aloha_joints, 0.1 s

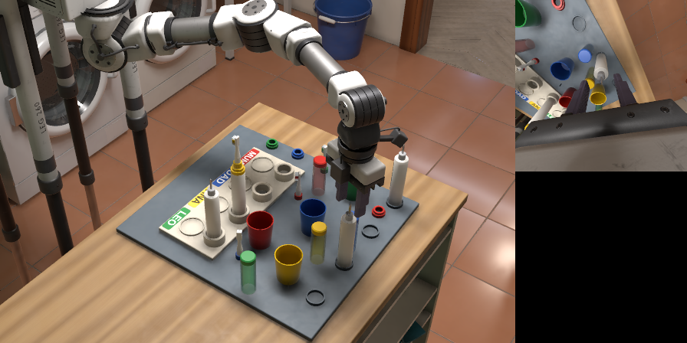R joints -26 106 97 58 72 93 78, 890 -38 187, 0 0 -100, 94 -34 0, 44. Torso joints 667. Base. Camera 1347 -955 1151, -45 61 -66, 81 59 -1
[-0.453, 1.853, 1.696, 1.012, 1.263, 1.619, 1.369, 0.40, 0.667, 0.000, 0.000, 0.000]

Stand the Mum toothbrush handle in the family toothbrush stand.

[-0.469, 1.800, 1.721, 1.059, 1.293, 1.557, 1.348, 0.40, 0.667, 0.000, 0.000, 0.000]
